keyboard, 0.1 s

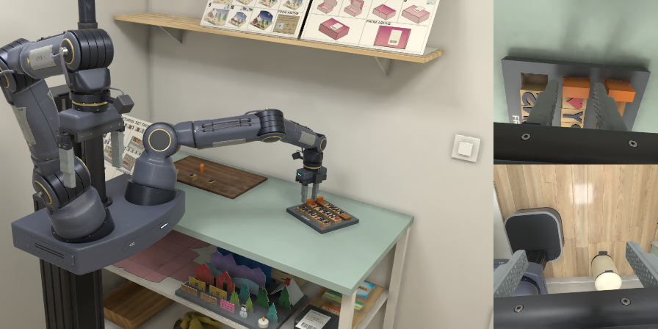R -266 391 951, 0 100 0, -51 0 -86, 110. L 273 848 1875, 0 100 0, 83 0 55, 38. Base. Camera 892, 2 36 93, 100 -5 0

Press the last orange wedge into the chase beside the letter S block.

L> a1 r6 w1
